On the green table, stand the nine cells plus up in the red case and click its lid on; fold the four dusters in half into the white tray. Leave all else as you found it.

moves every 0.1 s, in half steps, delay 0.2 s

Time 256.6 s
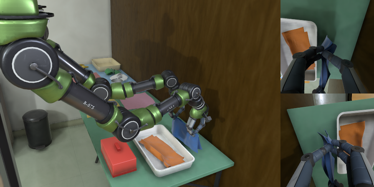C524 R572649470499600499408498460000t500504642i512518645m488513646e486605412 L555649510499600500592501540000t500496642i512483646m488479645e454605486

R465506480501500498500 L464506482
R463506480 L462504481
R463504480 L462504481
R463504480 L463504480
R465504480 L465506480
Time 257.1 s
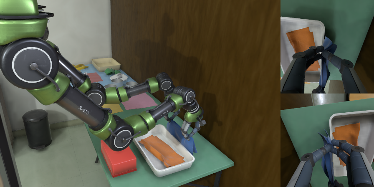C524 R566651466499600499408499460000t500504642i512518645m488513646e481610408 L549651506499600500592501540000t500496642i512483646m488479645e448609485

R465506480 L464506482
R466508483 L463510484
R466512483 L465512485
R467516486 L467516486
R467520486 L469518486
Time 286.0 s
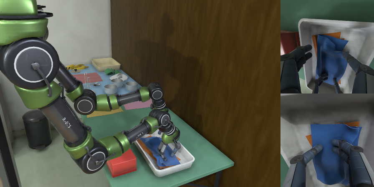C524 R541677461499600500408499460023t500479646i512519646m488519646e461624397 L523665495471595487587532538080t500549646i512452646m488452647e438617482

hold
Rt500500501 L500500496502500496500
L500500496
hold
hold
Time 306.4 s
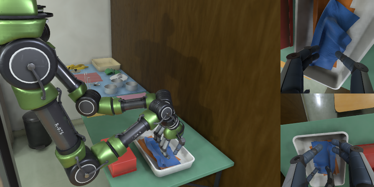C524 R539654438499600499408499461023t500479645i512519647m488519646e455627387 L535664475482598489577521561037t500528646i512474647m488474646e445613473

R479486489500512500500 L503498508507466494500t500490498i500508499m500508499
R479486489500514500500 L505498509507468494500t500501501i500500501m500500501
R481486489500514500500 L503500508506468496500t500495499i500504499m500504499
R481488489500512500500 L503500508506468496500t500504502i500498501m500498501
R481490489499512502500 L503500508506468496500t500503501
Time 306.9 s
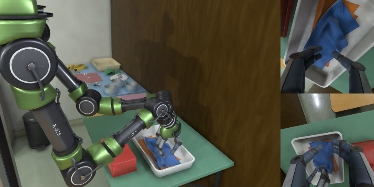C524 R535652436499600500405499468023t500479645i512519647m488519646e453628386 L536664476488599490563516576026t500522644i512479646m488478646e445612472

R481490489500512500500 L503500508506468496500
R481490489500514500500 L503500508506468496500
R481488489500514500500 L503500508506468496500i500499500
R482488490500514500500 L503498508507468494500
R482488490498512499500 L505498509507468494500
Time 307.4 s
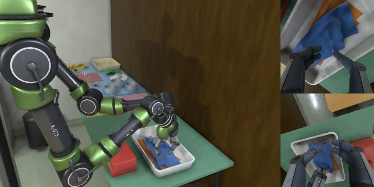C524 R531649433499600500402499478023t500479645i512519647m488519646e450629384 L537665478493599492542511590030t500524645i512477647m488477647e447611471

R482490490498512499500 L503500508506468496500
R481490489500512500500 L503500508506468496500
R481490489500514500500 L503500508506468496500
R481488489500514500500 L503500508506468496500
R484488491500512500500 L503500508506472496500
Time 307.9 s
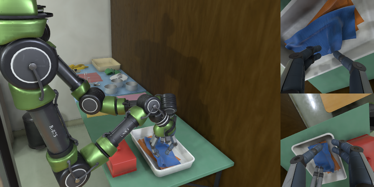C524 R528648431499600500401499486023t500479645i512519647m488519646e448629384 L539665480497600495522506597031t500525645i512477647m488477647e449609471

R486492492500510500500 L501500507505476498500
R490494493 L500498504503482497500
R491496496500504500500 L501498503503488499500
L499498502501492498500
hold
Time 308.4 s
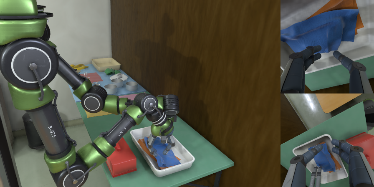C524 R526646430499600500400499493023t500479645i512519647m488519646e447629383 L540665481500600498505502600031t500525645i512477647m488477647e452607470

hold
L497498501500500500500
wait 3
L496504498
L496510498
L496518500
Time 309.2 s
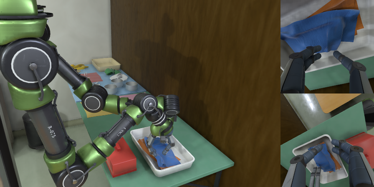C524 R525646430499600500400499494023t500479645i512519647m488519646e447629383 L540665481500600498502502600031t500525645i512477647m488477647e453606470

L496522500
L496526500
L496528500
L496528500
L496528500
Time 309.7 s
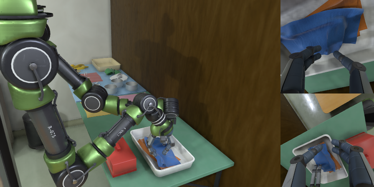C524 R525646430499600500400499494023t500479645i512519647m488519646e447629383 L539670481500600498502502600031t500525645i512477647m488477647e453606470

L496524500500502500500
L496520500
L496514500
L497510501500500500500
hold
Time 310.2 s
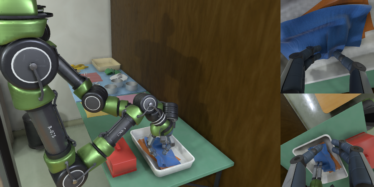C524 R525646430499600500400499494023t500479645i512519647m488519646e447629383 L539675481500600498503502600031t500525645i512477647m488477647e453606470

hold
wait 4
L496498500
hold
hold
L497498501
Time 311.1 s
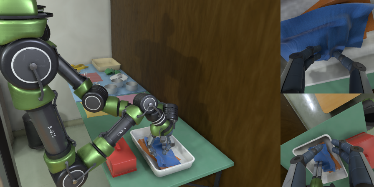C524 R525646430499600500400499494023t500479645i512519647m488519646e447629383 L539676481500600498503502600031t500525645i512477647m488477647e453606470

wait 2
Lt500495500i500505500m500505500
hold
Lt500495500i500505500m500505500
Lt500495500i500505500m500505500
Lt500495500i500505500m500505500
Lt500495500i500505500m500505500
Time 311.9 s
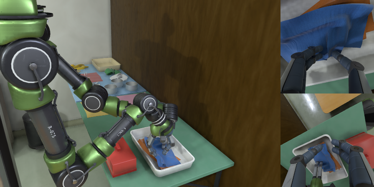C524 R525646430499600500400499494023t500479645i512519647m488519646e447629383 L539676481500600498503502600022t500520645i512481647m488481647e453606470

Lt500495500i500505500m500505500
Lt500495500i500505500m500505500
Lt500495500i500506500m500506500
Lt500495500i500506500m500506500
Lt500495500i500506500m500506500
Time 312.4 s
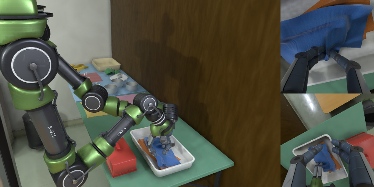C524 R525646430499600500400499494023t500479645i512519647m488519646e447629383 L539676481500600498503502600007t500512646i512488647m488489647e453606470

Lt500494500i500506500m500506500
Lt500494499i500507499m500507499
Lt500497499i500505499m500506499
Lt500490495i500509496m500509496
Lt500484492i500513494m500514493
Lt500479490i500516492m500517492
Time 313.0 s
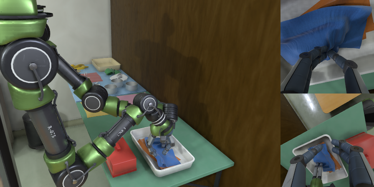C524 R525646430499600500400499494023t500479645i512519647m488519646e447629383 L539676481500600498503502600000t500510647i512493648m488493649e453606470

Lt500480490m500516492
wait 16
L496494498
L496488498
L495480498
L493476497
L491472496
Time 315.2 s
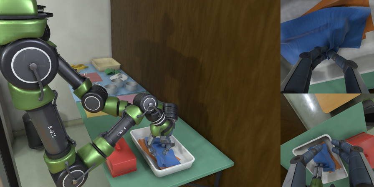C524 R525646430499600500400499494023t500479645i512519647m488519646e447629383 L539675481500600498503502600000t500509646i512493648m488494648e452607470

L492470494
L492468494
L492468494
L491470496
L491470496
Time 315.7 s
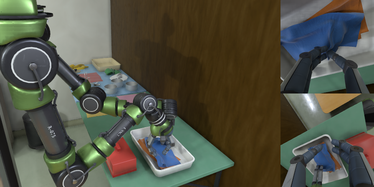C524 R525646430499600500400499494023t500479645i512519647m488519646e447629383 L537669480500600498503502600000t500509646i512493648m488494648e450608470

L493474497
L493478497
L495484498
L496488498
L498492499
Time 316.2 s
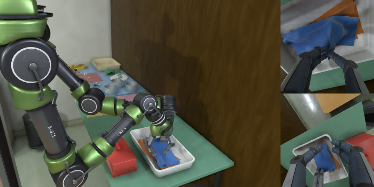C524 R525646430499600500400499494023t500479645i512519647m488519646e447629383 L536664479500600498503502600000t500509646i512493648m488494648e449609470

hold
L498496499
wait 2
L496496498
L497492497
L497488492
